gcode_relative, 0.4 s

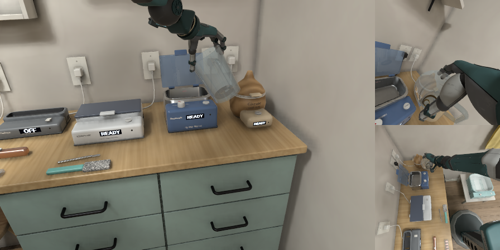R 633 508 1038, 19 36 -91, 84 43 34, 96, tips 15 -12 123, 22 103 124, 4 101 125. Camera 455 -226 1198, 13 88 -46, 99 -17 -4

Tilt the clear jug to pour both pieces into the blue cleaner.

G91 G1 X5.2 Y39.9 Z10.1 A-6.9 B-11.8 C9.9 S83.8
